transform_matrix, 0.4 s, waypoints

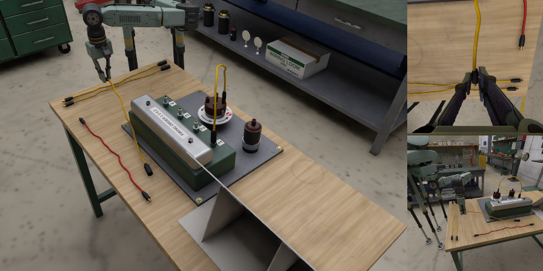R 645 -217 121, 3 0 -100, 44 -90 1, 14. Base. Camera 1867 -32 864, -73 13 -67, 17 99 1
matrix: 0.900 0.436 0.028 0.645 0.436 -0.900 0.001 -0.217 0.025 0.011 -1.000 0.121; gripper: 0.014
base: 0.000 0.000 0.000

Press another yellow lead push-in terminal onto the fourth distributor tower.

matrix: 0.871 0.373 0.319 0.525 0.352 -0.928 0.123 -0.159 0.342 0.005 -0.940 0.186; gripper: 0.000
